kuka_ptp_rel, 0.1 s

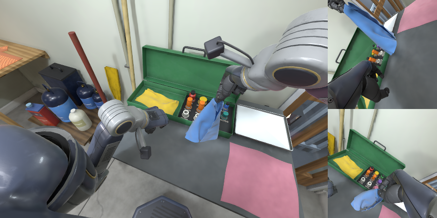R joints 26 103 -62 110 76 -98 80, 422 -15 304, -2 15 -99, 100 8 0, 0, tips 15 45 123, 16 60 124, 6 44 65, -10 42 58, -22 41 53. L joints 60 23 -66 142 26 -105 -13, 357 164 123, 18 19 -96, -78 62 -2, 18, tips 15 -24 124, 15 -69 125, 7 -44 74, -10 -40 66, -21 -39 60. Torso joints 610. Base. Head 22 50. Camera 104 29 587, 59 24 -77, 38 -93 0

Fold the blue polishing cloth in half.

R: PTP_REL {A1 0.06, A2 0.00, A3 0.05, A4 0.00, A5 0.03, A6 0.00, A7 -0.06}
L: PTP_REL {A1 -0.52, A2 0.38, A3 -1.48, A4 0.21, A5 -0.87, A6 0.61, A7 -0.26}
L: GRIP(17.8)
SET_torso({t1 -1.4})
